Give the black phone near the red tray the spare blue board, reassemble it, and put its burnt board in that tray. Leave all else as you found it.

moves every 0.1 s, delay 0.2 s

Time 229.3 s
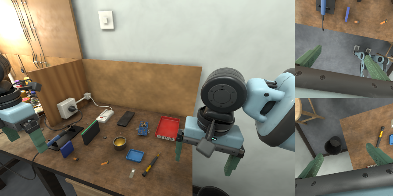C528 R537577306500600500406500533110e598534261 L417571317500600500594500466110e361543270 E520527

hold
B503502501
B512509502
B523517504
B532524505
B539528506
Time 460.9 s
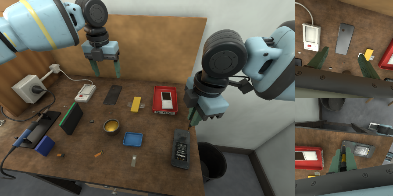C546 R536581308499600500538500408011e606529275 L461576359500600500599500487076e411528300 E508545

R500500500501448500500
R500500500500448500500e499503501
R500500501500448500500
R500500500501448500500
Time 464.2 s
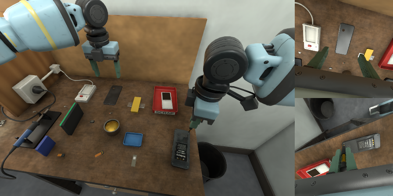C546 R537584307499600501453501412011e607528274 L461577359500600500599500487076e411528301 E508545

R500504500499553500500
R500504500499553500500
R500504500499553500500e499497501
R500504500499553500500e498496500
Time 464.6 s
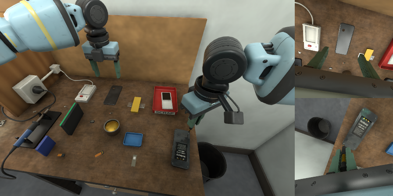C546 R537584308499600501404500472011e606527274 L461577359500600500599500487076e411528301 E508545

R500504500499553500500e498495500
R500504500499553500500e498495500
R500504500500553500500e498495500
R501504500500553500500e498496500
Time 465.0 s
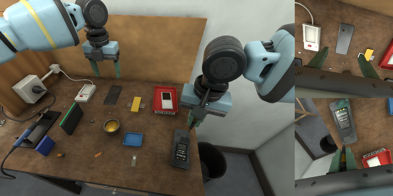C546 R537584308499600500413499549011e606524274 L462577359500600500599500487076e411528301 E508545

R501504500499554500500e498496500
R501504501499554500500e500496499
R501504500500549500500e500496499
R501504500500531500500
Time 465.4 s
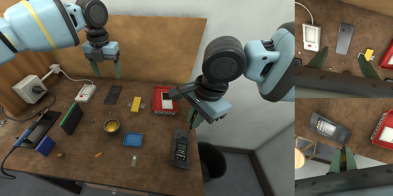C546 R537584308499600500475500597011e606522273 L461577359500600500599500487076e411528300 E508545

hold
hold
hold
R501497500
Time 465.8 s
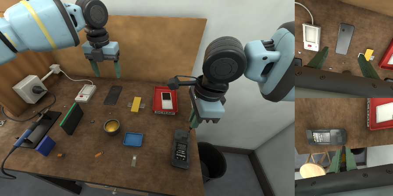C546 R537584308499600500502500600011e606521273 L462577359500600500599500487076e411528301 E508545

R501492500500497499500
R500492500500478500500
R499497500500458500500
R500500500500450500500e500504501
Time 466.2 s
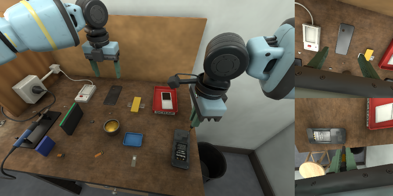C546 R537582308499600500488500599011e606521273 L461577359500600500599500487076e411528300 E508545

R500500500500448500500
R500500500501447500500
R500500500501447500500e501507501
R500500500500448500500
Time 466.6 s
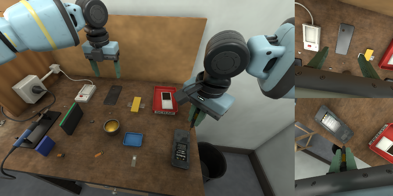C546 R537582308499600500421499561011e606524273 L462577359500600500599500487076e411528300 E508545

R500500500500448500500e500504501
R500500500500447500500
R500500500501447500500
R500501500501447500500e500505501
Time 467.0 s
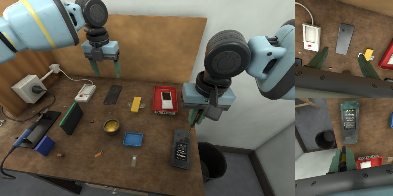C546 R537582308499600500401499486011e606526274 L461577359500600500599500487076e411528300 E508545

R500500500500448500500
R499500500500448500500
R500500500501447500500e501503500
R500500500501447500500
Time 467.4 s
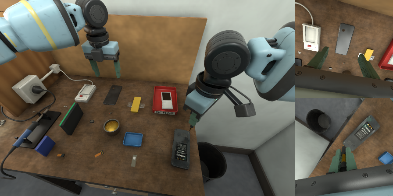C546 R537582308499600500441500419011e606529274 L461577359500600500599500487076e411528300 E508545

R500500500500448500500
R500500500500447500500e499503501
R500500500501447500500
R500500500501448500500
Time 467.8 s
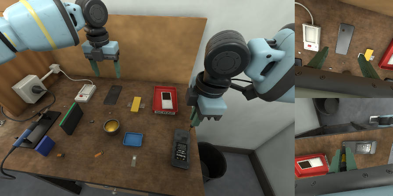C546 R537582308499600500518500402011e607530274 L462577359500600500599500487076e411528300 E508545

R500501500500448500500e501503500
R500500500500447500500
R500499500501447500500
R500500500501447500500
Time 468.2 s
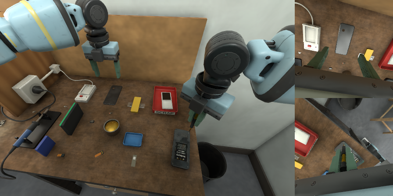C546 R537582308500600500583500445011e606532275 L461577359500600500599500487076e411528300 E508545

R500501500500448500500e501503500
R500500500500448500500
R500499500501447500500
R500500500501447501500e500503500
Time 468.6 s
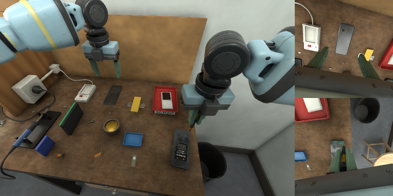C546 R537581308500600500598500522011e606534275 L461576358500600500599500487076e411528300 E508545

R500500500500451500500
R500500500500470500500
R500500500500489500500
R500500500
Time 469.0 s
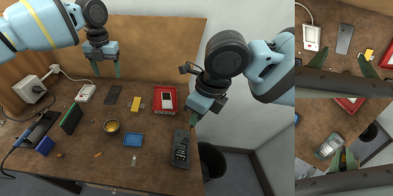C546 R537582308500600500564500577011e606535275 L461576359500600500599500487076e411528300 E508545

hold
R500501500
R500507499
R499512499500504500500
R500508499500522500500e502501499
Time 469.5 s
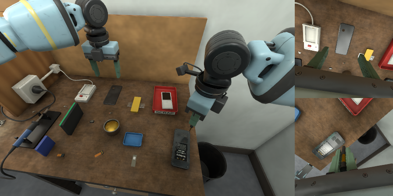C546 R537582308500600500562500578011e607536275 L461577359500600500599500487076e411528300 E508545

R501504499499542500500e501497499
R501504499499551500500e501497499
R501504499499553500500e500500500
R501504499499553500500
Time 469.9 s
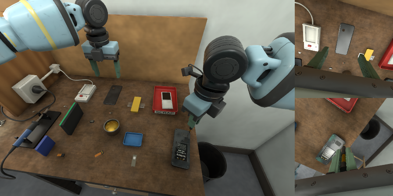C546 R537584307499600501589500546011e607535275 L462577359500600500599500487076e411528300 E508545

R501504500499553500500e499497500
R501504500499554499500
R501504500499554499500
R501504500499553500500
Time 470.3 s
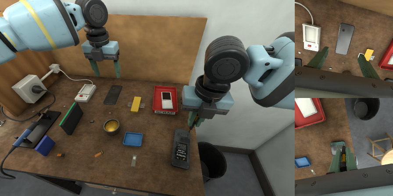C546 R537584307499600501595501468011e607534275 L462577359500600500599500487076e411528300 E508545

R501504499498553500500e500498500
R501504499498553499500e500496500
R501504499498553499500e500497500
R501504499499553499500e499496500
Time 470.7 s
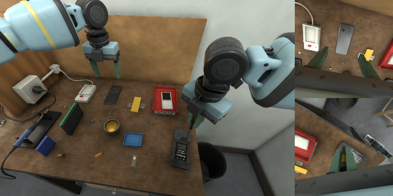C546 R537584307499600501542501409011e607533274 L461577359500600500599500487076e411528300 E508545

R501504499499553500500e499497500
R501504499498553500500e500499500
R500504499498554500500e498498501
R500504499498554500500e498499501
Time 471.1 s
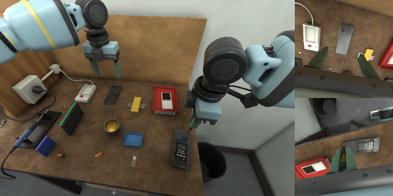C546 R537584307499600501465501406011e607531274 L461577359500600500599500487076e411528301 E508545

R500504499499553500500e500499500
R500504499499553500500e499496500
R500504499498553500500
R500504500498553500500
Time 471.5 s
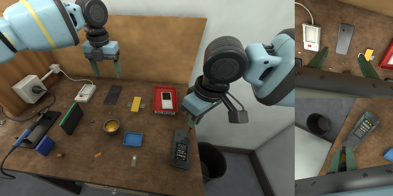C546 R537584307499600501408500461012e607529274 L461576358500600500599500487076e411528300 E508545

R501504500499553500500
R501504499499553500500e501497499
R501504499499553500500e500494499
R500504500499553500500e499496500
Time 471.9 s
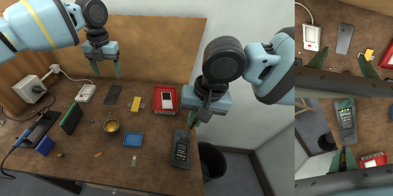C546 R537584307500600501408499539011e607528274 L461576359500600500599500487076e411528300 E508545

R500504500499553500500e499496501
R500504500499553500500e500496499
R500503499499550500500e500495499
R500498499500531500500
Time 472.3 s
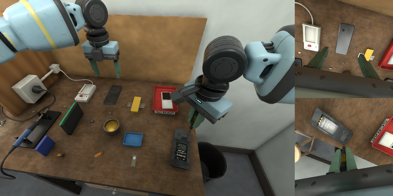C546 R537584307499600500464499593011e606525274 L461576359500600500599500487076e411528300 E508545

R500492500500507500500
R500492500500480500500
R500497500500459500500
R501500500500449500500
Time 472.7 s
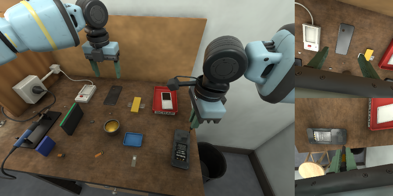C546 R537582307499600501494499600011e606524273 L461577359500600500599500487076e411528300 E508545

R500500500500448500500e500505502
R500500500501448500500
R500499500501448500500e501503500
R500500500500448500500
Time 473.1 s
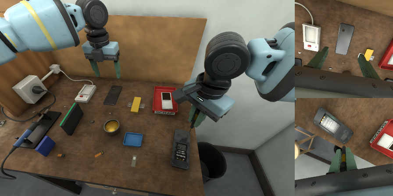C546 R537582307499600500427500568011e607527274 L461577359500600500599500487076e411528300 E508545

R500500500500447500500
R500500500500447500500e499502501
R500500500501448500500
R499500500501448500500
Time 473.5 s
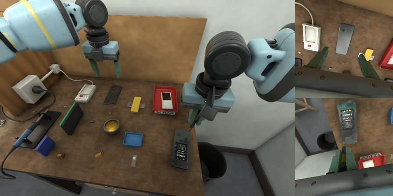C546 R537582307499600500400499495011e607529274 L461577359500600500599500487076e411528300 E508545

R500501500500447500500
R500500500500448500500e501503500
R500500500501448500500
R500499500501447500500
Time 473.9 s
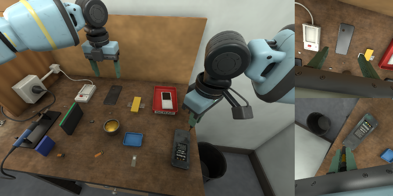C546 R537582307499600500434499425011e607531274 L461577359500600500599500487076e411528300 E508545

R500500500500448500500e499503501
R500501500500448500500
R500500500501447500500
R500500500501447500500e500501500
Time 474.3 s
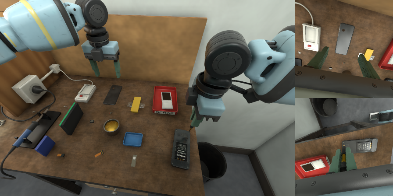C546 R537582307500600500508500400011e607533275 L461576359500600500599500487076e411528300 E508545

R500500500501448500500
R500500500500448500500
R500500500500448500500
R500500500500447500500e501503500
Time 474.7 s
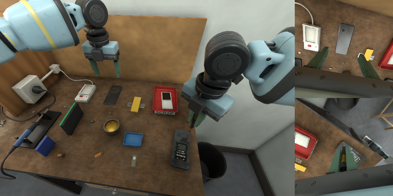C546 R537582307500600500577501437011e607534275 L461577359500600500599500487076e411528300 E508545

R500500500501447500500
R500500500501448500500e500501500
R500500500500448500500
R500500500500448500500
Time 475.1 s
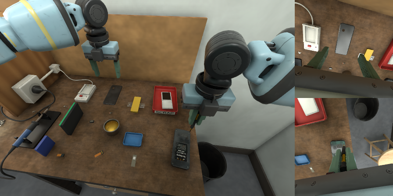C546 R537582307500600501599500512011e607535275 L461576358500600500599500487076e411528300 E508545

R500500500500451501500e500502500
R500500500500470501500
R500500500500490500500
hold
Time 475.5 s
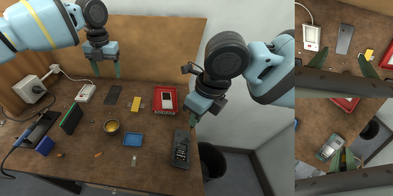C546 R537582307499600500566500575011e607536275 L461577359500600500599500487076e411528300 E508545

hold
R499506501500500500500
R499511501500503500500
R500509501500522500500
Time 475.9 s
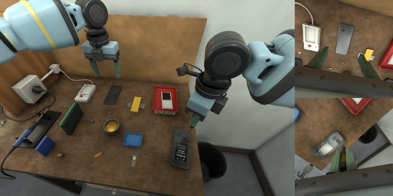C546 R537582307500600500563500577011e606537275 L461577359500600500599500487076e411528300 E508545

R501504500500542500500e502500499
R502504499500551500500e501497499
R502504499499553500500e501498499
R502504499499553500500e501499499
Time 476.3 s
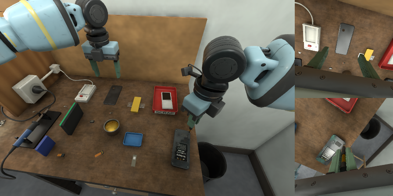C546 R537584308499600501589500545011e607537275 L461576359500600500599500487076e411528300 E508545

R501504499499553499500
R501504499498553499500
R501504499498554500500e500499500
R501504499499554500500e500498500
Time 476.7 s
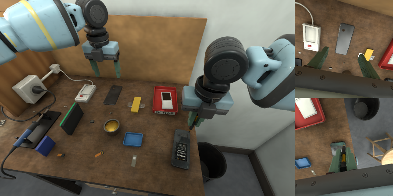C546 R537584308499600501595501467011e607537275 L461577359500600500599500487076e411528301 E508545

R501504499499553500500e500499500
R501504499498553500500e500500500
R500504499498553500500e500499500
R500504499499553500500e499497500
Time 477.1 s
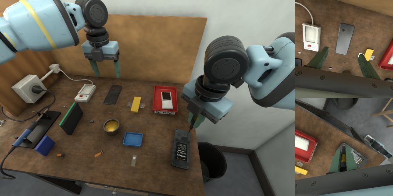C546 R537584308499600501542501409011e607535275 L461576358500600500599500487076e411528300 E508545

R500504499499553500500e499497500
R500504499499553500500
R500504499499554500500
R500504499499554500500
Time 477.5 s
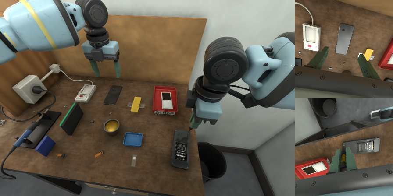C546 R538584308500600501464501407011e607534275 L461577359500600500599500487076e411528301 E508545

R500504500499553501500e499497500
R500504500499553501500e501496499
R500504500499553500500e500498500
R500504500499553500500e500499500
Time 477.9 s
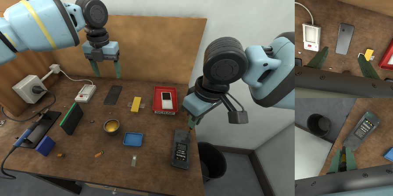C546 R537585307500600501408500461011e607533275 L461577359500600500599500487076e411528301 E508545

R500504500499553500500e500499500
R500504500499554500500e501497499
R500504500499553500500e501497499
R500504500500553500500e501497499
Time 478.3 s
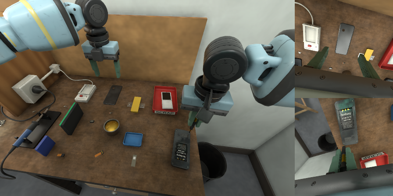C546 R537584307500600500408500539011e607531274 L461576359500600500599500487076e411528300 E508545

R501504500500554500500e499498500
R501504500499554500500e499497500
R501503500499550500500
R501497500500530499500
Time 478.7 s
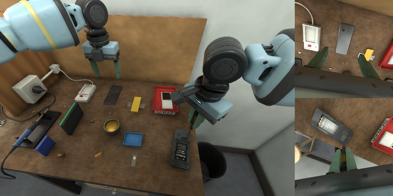C546 R537585307499600500465499594011e607529274 L462577359500600500599500487076e411528301 E508545

R501492500500507499500
R500493500500480500500
R499497500500458500500
R500499500500450500500e501503500
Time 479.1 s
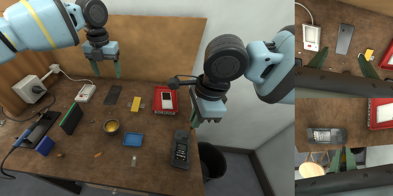C546 R537582307500600500494500600011e607528274 L461577359500600500599500487076e411528300 E508545

R500500500500448500500
R500500500500447500500
R500500500501448500500e501503500
R500500500501448500500
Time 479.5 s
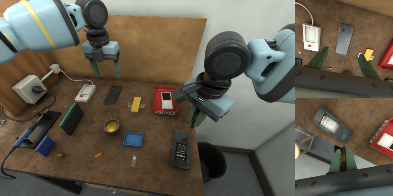C546 R537582307500600500427500568011e607531274 L461577359500600500599500487076e411528300 E508545

R500500500500447500500
R500500500500447500500e499504501
R500500500500448500500
R500500500500448500500
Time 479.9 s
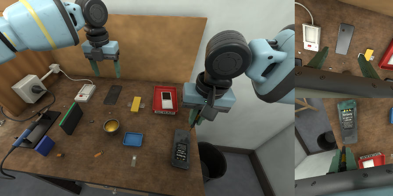C546 R537582307500600500400500495011e607532274 L461576358500600500599500487076e411528300 E508545

R500501500500447500500e501504500
R500500500501447500500
R500500500501447500500e500501500
R500500500500447500500
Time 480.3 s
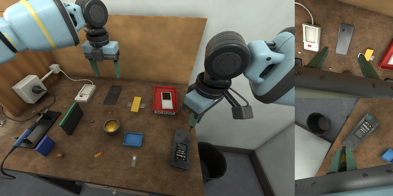C546 R537582307500600500434500424011e607534275 L461577359500600500599500487076e411528300 E508545

R500500500500448500500
R500500500501448500500e501504500
R500500500501447500500
R500500500500447500500e500500500
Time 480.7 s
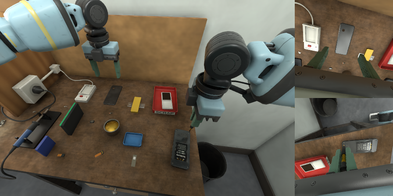C546 R537582307500600500509500400011e607535275 L461577359500600500599500487076e411528300 E508545

R500500500500448500500
R500500500501448500500
R500500500501447500500
R500500500500447500500e500500500
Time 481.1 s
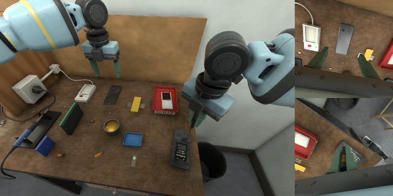C546 R537582307500600500578500437011e607536275 L462577359500600500599500487076e411528300 E508545

R500500500500448500500
R499500500501447501500
R500500500500447501500
R501500500500448500500e500500500
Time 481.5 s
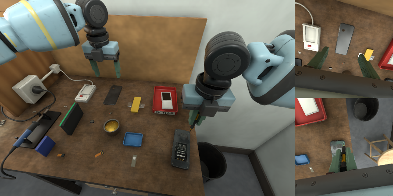C546 R537582307500600500599500513011e607538275 L461577359500600500599500487076e411528300 E508545

R500500500501451500500
R499500500501470500500
R500500500500490500500
hold
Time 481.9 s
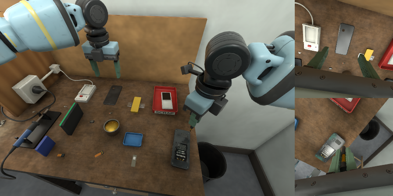C546 R537582307499600501565500576011e607538275 L461577359500600500599500487076e411528300 E508545

R500500500500500500500
R500501500
R500506500
R499511500500503500500
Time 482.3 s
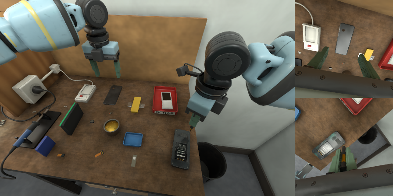C546 R537582307499600500562500578011e607538275 L461577359500600500599500487076e411528300 E508545

R500508500500521500500
R501503500499540500500
R502504499499549500500e502499499
R502504499499551499500e502497499
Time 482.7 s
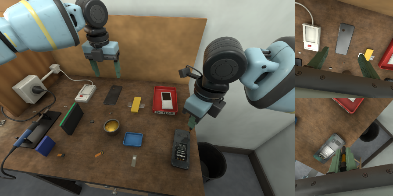C546 R537584308499600501583500556011e607540275 L462577359500600500599500487076e411528301 E508545

R502504499499551499500e500498500
R501504499499552499500e500499500
R501504499499551499500
R501504499498551500500
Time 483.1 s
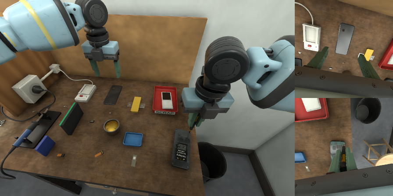C546 R537584307499600501598501482011e607538275 L462576359500600500599500487076e411528300 E508545

R501504499498551500500e500499500
R501504499498551499500e500497500
R501504499498552499500e500499500
R501504499499552499500
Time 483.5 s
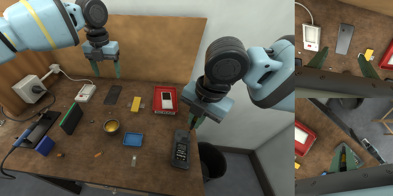C546 R537584307499600501558501419011e607538275 L461576359500600500599500487076e411528300 E508545

R501504499499551500500
R501503499498547500500e500498500
R501497500498530500500
R501492500
